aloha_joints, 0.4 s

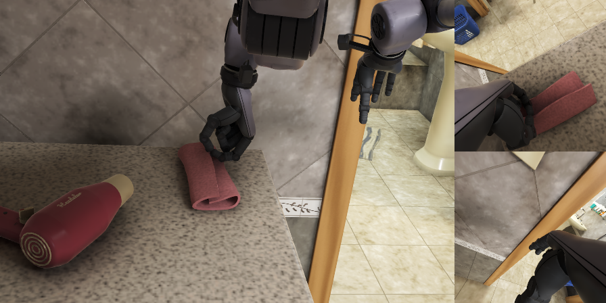R joints 38 -20 33 148 39 -153, 620 57 106, 0 0 -100, 100 0 0, 96, tips 15 -12 123, 26 105 124, 5 106 125, -16 106 122, -40 102 103. L joints 22 0 52 -7 -78 -64, 451 334 44, -29 63 -72, -30 65 70, 0, tips 15 -42 108, 21 -53 109, 5 -45 63, -12 -43 56, -28 -40 51. Torso joints 705. Camera -462 206 506, 89 9 -44, 14 -99 8
[0.389, 0.000, 0.914, -0.114, -1.359, -1.116, 0.00, 0.015, -0.042, 0.108, 0.021, -0.053, 0.109, 0.005, -0.045, 0.063, -0.012, -0.043, 0.056, -0.028, -0.040, 0.051, 0.669, -0.344, 0.579, 2.578, 0.684, -2.679, 1.00, 0.015, -0.012, 0.123, 0.026, 0.105, 0.124, 0.005, 0.106, 0.125, -0.016, 0.106, 0.122, -0.040, 0.102, 0.103, 0.705]

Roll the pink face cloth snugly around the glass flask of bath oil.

[0.398, -0.009, 0.900, -0.121, -1.354, -1.110, 0.00, 0.017, -0.048, 0.105, 0.021, -0.049, 0.106, 0.005, -0.045, 0.063, -0.012, -0.043, 0.056, -0.027, -0.040, 0.051, 0.669, -0.344, 0.579, 2.578, 0.684, -2.678, 1.00, 0.015, -0.012, 0.123, 0.026, 0.105, 0.124, 0.005, 0.106, 0.125, -0.016, 0.106, 0.122, -0.040, 0.102, 0.103, 0.705]
